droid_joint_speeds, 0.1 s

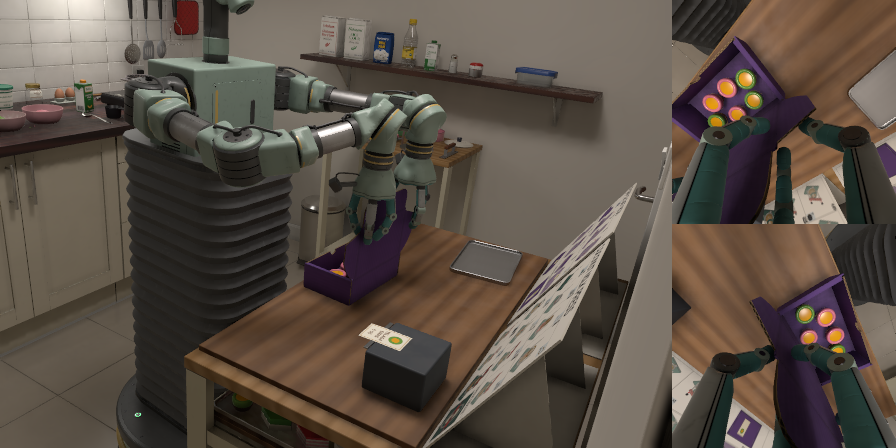R joints 84 14 -72 77 131 -133 -11, 558 -58 992, -2 0 -100, -51 86 1, 20, tips 0 -17 146, 16 9 147, -16 9 146. L joints 87 21 -78 80 130 -126 6, 561 104 988, -2 0 -100, 11 99 0, 38, tips 0 27 147, 23 -13 146, -23 -13 147. Torso joints 369. Base. Camera 1152 -1024 1454, -54 76 -37, 80 60 8

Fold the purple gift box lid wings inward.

[0.00, 0.00, 0.00, 0.00, 0.00, 0.00, 0.00, 0.91, 0.000, 0.015, 0.001, -0.011, -0.006, 0.000, 0.010, -0.005, 0.000, 0.13, 0.07, -0.21, 0.07, 0.00, 0.23, 0.77, 0.73, 0.000, 0.000, 0.000, 0.000, 0.000, 0.000, 0.000, 0.000, 0.000, 0.000, 0.000, 0.000, 0.00]
